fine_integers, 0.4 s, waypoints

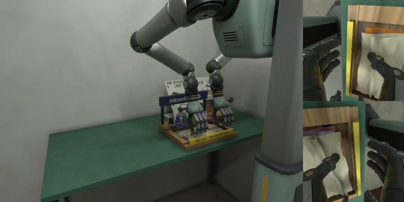R 290 -99 87, -27 0 -96, -96 0 27, 56, tips 0 -38 145, 23 36 147, 0 36 147, -23 35 147. L 291 72 86, -25 1 -97, 97 -1 -25, 56, tips 0 38 145, 23 -36 146, 0 -36 147, -23 -36 147. Base. Camera -445 653 490, 88 -40 -26, -42 -91 -3
29004,-9908,8703,20788,-20764,-2908,5612,0,-3774,14488,2303,3563,14671,0,3608,14679,-2303,3536,14664,29112,7180,8582,-20951,-20697,2657,5572,0,3783,14527,2303,-3593,14637,0,-3559,14668,-2303,-3557,14675,0,0,0

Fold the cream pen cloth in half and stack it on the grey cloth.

30345,-9869,8703,20767,-20761,-2930,3172,0,-2408,14493,2303,2163,14677,0,2208,14686,-2303,2139,14670,30368,7038,8582,-20891,-20651,2762,3125,0,2394,14534,2303,-2200,14643,0,-2161,14674,-2303,-2158,14681,1,7,-1
